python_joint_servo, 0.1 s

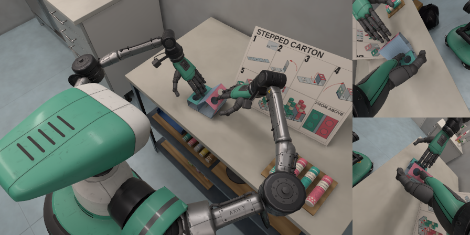R joints 109 39 -85 78 -67 79 130, 584 -124 93, 0 -14 -99, 3 99 -14, 59, tips 90 72 72, 27 143 96, 4 148 108, -18 145 98, -38 123 85. L joints 101 42 -76 85 98 -86 -40, 570 159 65, -3 30 -95, -12 95 31, 60, tips 90 -72 73, 26 -143 96, 4 -150 105, -17 -145 98, -39 -125 83. Torso joints 147. Base. Camera 59 -368 878, 37 44 -82, 65 -75 -10
right.servo_j([1.903, 0.686, -1.481, 1.370, -1.166, 1.381, 2.276])
right.gripper.move(0.059)
right.move_thumb(0.090, 0.072, 0.072)
right.move_index(0.027, 0.143, 0.096)
right.move_middle(0.004, 0.148, 0.108)
right.move_ring(-0.018, 0.145, 0.098)
right.move_little(-0.038, 0.123, 0.085)
left.servo_j([1.758, 0.730, -1.325, 1.479, 1.710, -1.502, -0.705])
left.gripper.move(0.060)
left.move_thumb(0.090, -0.072, 0.073)
left.move_index(0.026, -0.143, 0.096)
left.move_middle(0.004, -0.150, 0.105)
left.move_ring(-0.017, -0.145, 0.098)
left.move_little(-0.039, -0.125, 0.083)
torso.move(0.147)
base.move(0.000, 0.000, 0.000)

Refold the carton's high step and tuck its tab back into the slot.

right.servo_j([1.897, 0.680, -1.488, 1.370, -1.174, 1.374, 2.279])
right.gripper.move(0.061)
right.move_thumb(0.091, 0.072, 0.072)
right.move_index(0.027, 0.144, 0.096)
right.move_middle(0.004, 0.154, 0.101)
right.move_little(-0.038, 0.123, 0.084)
left.servo_j([1.762, 0.716, -1.336, 1.471, 1.701, -1.513, -0.702])
left.gripper.move(0.063)
left.move_middle(0.006, -0.157, 0.097)
left.move_ring(-0.018, -0.145, 0.097)
